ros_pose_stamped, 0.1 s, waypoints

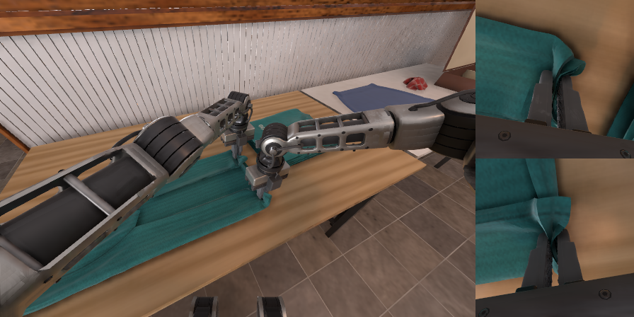R 404 -77 820, -2 3 -100, 42 -90 -3, 8. L 580 4 821, -1 3 -100, 42 -91 -3, 7. Base. Head 0 45. Camera 121 0 1256, 71 0 -71, 0 -100 0
right_pose: {position: {x: 0.4043, y: -0.0771, z: 0.8200}, orientation: {x: -0.976, y: -0.218, z: 0.004, w: 0.017}}
right_gripper: {position: 0.0077}
left_pose: {position: {x: 0.5800, y: 0.0037, z: 0.8208}, orientation: {x: -0.976, y: -0.217, z: 0.003, w: 0.014}}
left_gripper: {position: 0.0073}
base: {forward: 0.0000, left: 0.0000, turn_left: 0.000}
head: {pan: 0.001, tilt: 0.785}

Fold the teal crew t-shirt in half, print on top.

right_pose: {position: {x: 0.4027, y: -0.0735, z: 0.8405}, orientation: {x: -0.976, y: -0.217, z: 0.005, w: 0.019}}
right_gripper: {position: 0.0069}
left_pose: {position: {x: 0.5786, y: 0.0083, z: 0.8408}, orientation: {x: -0.976, y: -0.219, z: 0.002, w: 0.016}}
left_gripper: {position: 0.0062}
base: {forward: -0.0001, left: -0.0001, turn_left: 0.000}
head: {pan: 0.001, tilt: 0.798}
